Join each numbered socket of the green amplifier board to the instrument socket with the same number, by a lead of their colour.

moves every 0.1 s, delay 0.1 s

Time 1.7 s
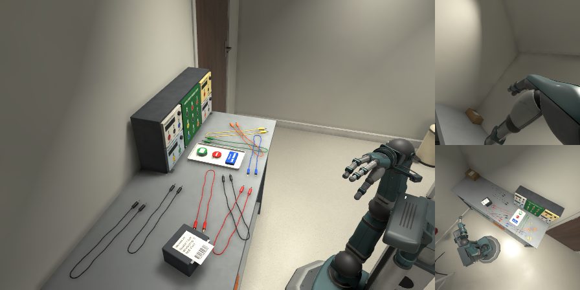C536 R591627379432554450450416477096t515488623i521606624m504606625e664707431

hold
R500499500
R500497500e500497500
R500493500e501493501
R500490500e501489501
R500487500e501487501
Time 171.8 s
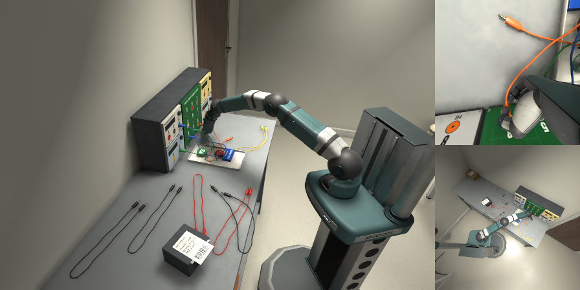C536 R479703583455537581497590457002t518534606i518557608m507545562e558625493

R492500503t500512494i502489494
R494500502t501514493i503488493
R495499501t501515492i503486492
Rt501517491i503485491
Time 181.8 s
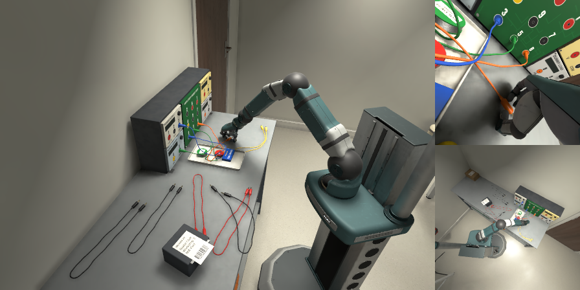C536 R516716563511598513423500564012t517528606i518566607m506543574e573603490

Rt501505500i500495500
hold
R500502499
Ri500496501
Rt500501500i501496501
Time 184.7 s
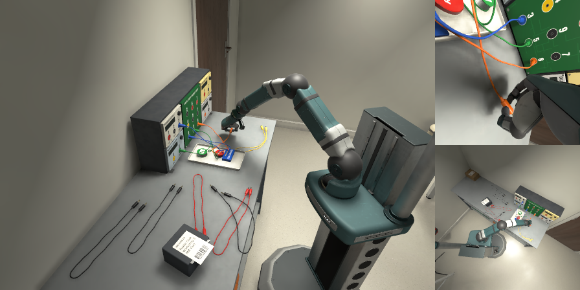C536 R519709577528587540406518527001t518534606i518557608m507545562e574605492

R501511502t501504499i501496498
R500508500
Rt500504499
R500500500t500504498
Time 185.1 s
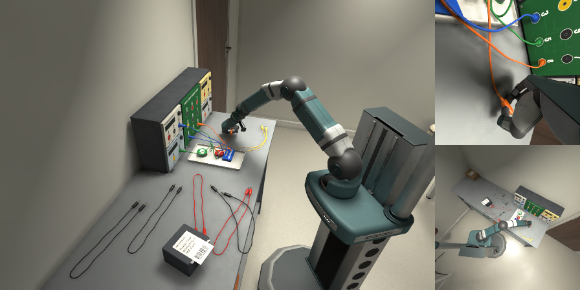C536 R520713578530585544405522522002t518534606i519557608m507545562e573608494

hold
Rt500503498i500497498
R500499500t500501500i500499500
Rt500499500i500501500
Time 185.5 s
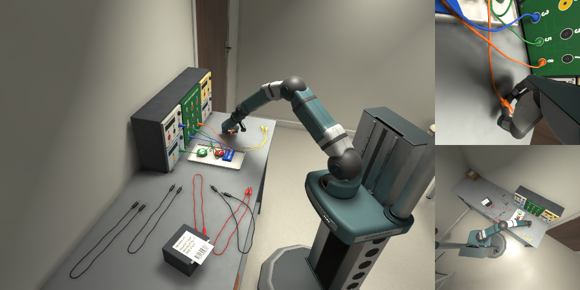C536 R520713578529585544405522522002t518534606i519557608m507545562e573608494

R500499500t500496501i500503500
R500498500t500495500i500505499
R500497500t499493500i499509499m500499505
R500494500t499497500i499506500m500499506
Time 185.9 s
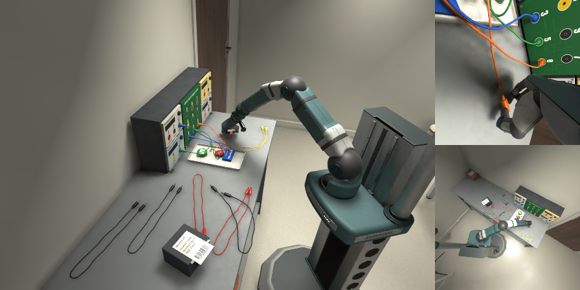C536 R520713579529585544405522522007t518531607i519560608m507545562e573608494

R500487500m500501507
R500482500t500501500m500500506
R500481499m500500505
R500483500m500499504
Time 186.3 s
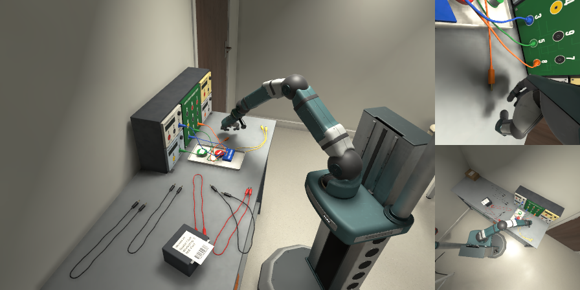C536 R520708579529585544405522522013t517527607i518566608m507544570e574605493

R501491500
hold
R500500500
hold
R500500499
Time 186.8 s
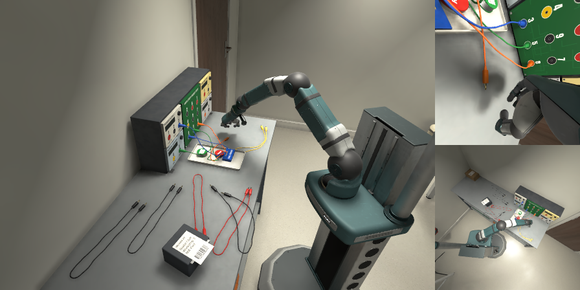C536 R520703578529585544405522522012t518528607i518566608m507543574e575603491

R500499491500499500500
R499498481
R499496469500497501500
R498495459501496501500
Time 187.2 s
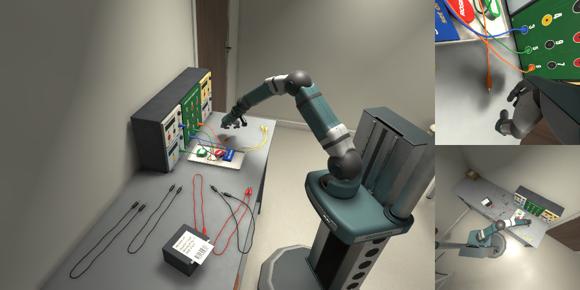C536 R520703573528585544404521520012t518528607i518566608m507543574e575600489

R498495450500495501500
R498494445500494500500
R499494444500493500500
R498494443500493500500
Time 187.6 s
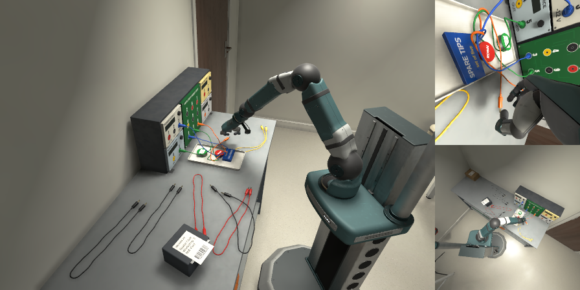C536 R519700551523585548403520512012t518528607i518566608m507543574e578590478

R497494443500492501500
R497494442500492501500
R498494442499491500500
R498494442499491500500
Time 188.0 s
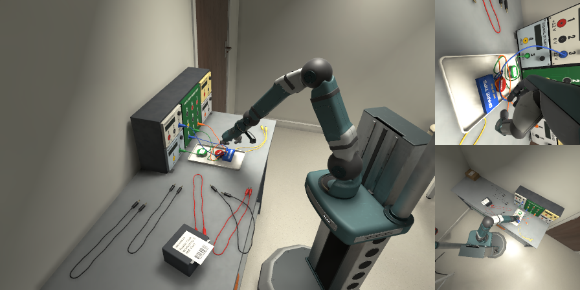C536 R518697526516585551402518500012t518528607i518566608m507543574e581581465

R497494442500490501500
R497494442500489501500
R497494442499489500500
R497494442499488500500
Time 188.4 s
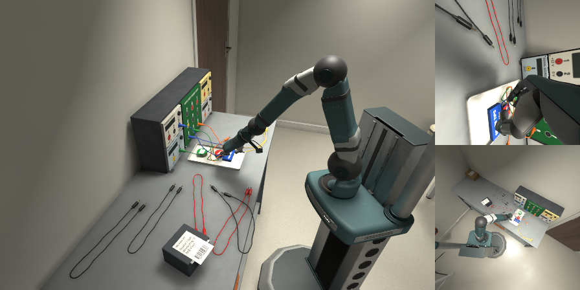C536 R517695502507585553403517485012t518528607i518566608m507543574e587576453

R497494442500487501500
R497494441499487501500
R497494441499486501500
R497494440499485501500
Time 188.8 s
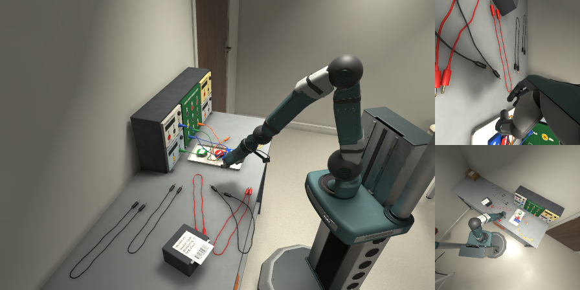C536 R516692477496585553407516467012t518528607i518566608m507543574e594572444

R497494440499485501500
R497494440499485501500
R497494440499484500500
R498493440499484500500
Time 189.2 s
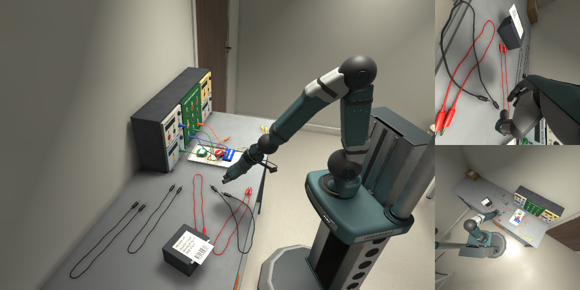C536 R515689453483585550417515446012t518528607i518566608m507543574e600570438

R498493440499484501500
R498494440498485501500
R498494439498485501500
R498494439499484500500
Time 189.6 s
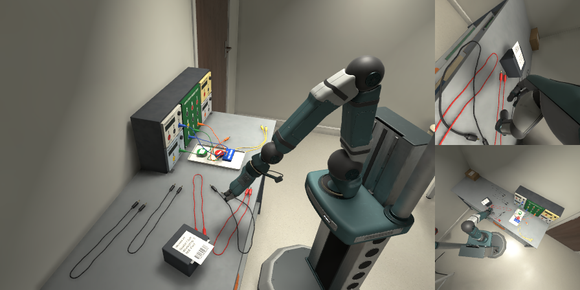C536 R514687428471585544431513429012t518528607i518566608m507543574e604570435

R498494440499485500500
R498494440499486501500
R499494445499487501500
R499494451499489500500
